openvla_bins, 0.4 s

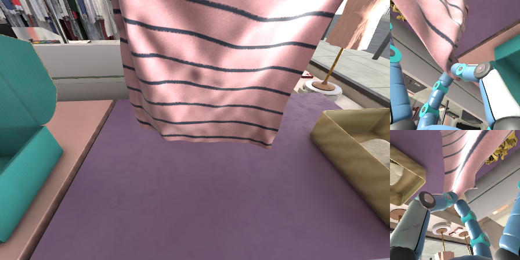R 211 -230 217, -3 55 84, -11 -83 54, 0, tips 0 -5 121, 96 0 108, 0 9 122, -96 0 108. L -116 -213 192, -4 53 85, 9 85 -53, 0, tips 0 3 120, 90 0 113, 0 -10 122, -96 0 109. Base. Head -5 40. Camera 1194, 0 -77 -64

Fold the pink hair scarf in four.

121 103 113 137 128 130 0 128 128 128 128 128 128 128 128 128 128 128 128 120 102 115 135 128 128 0 128 128 128 128 128 128 128 128 128 128 128 128 128 128 128 128 128
